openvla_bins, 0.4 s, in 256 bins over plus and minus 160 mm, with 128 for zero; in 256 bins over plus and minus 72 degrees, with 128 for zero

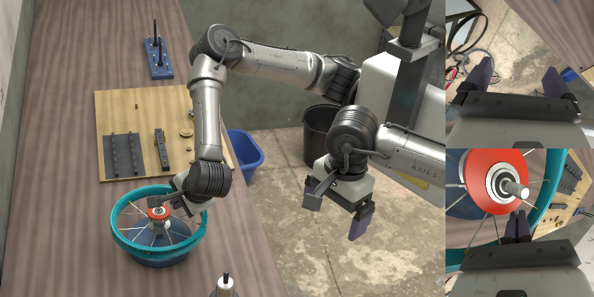R -100 122 1331, -42 34 84, -50 -86 9, 2. L 198 116 1018, -5 80 60, -64 -48 60, 94. Base. Camera 1830, 5 -80 -60

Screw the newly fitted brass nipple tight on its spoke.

127 128 129 86 147 71 1 128 128 128 128 128 128 255 128 128 128
